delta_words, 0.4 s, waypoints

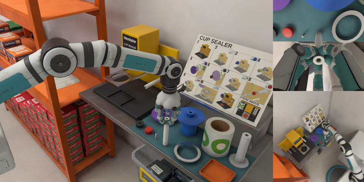R 129 662 816, 0 100 0, -18 0 -98, 16, tips 0 -15 146, 14 -5 147, 10 13 147, -10 13 146, -15 -4 146. Base. Camera 1619, 0 53 85, 100 0 0

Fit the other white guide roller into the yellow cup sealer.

R up 40 close 15t500513493i483507489m488484488r512485490l518505489 B500500500
